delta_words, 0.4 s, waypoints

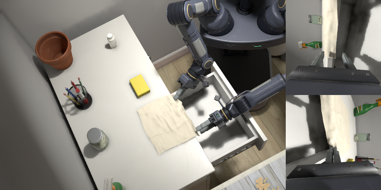R -85 1732 718, -62 51 -59, -47 -85 -24, 2. L 19 1749 554, -87 26 -42, 24 96 11, 60. Camera 2643, -13 91 39, 99 14 0

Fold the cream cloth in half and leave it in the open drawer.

R right 0 tipaway 0 close 2 L left 20 up 2 near 13
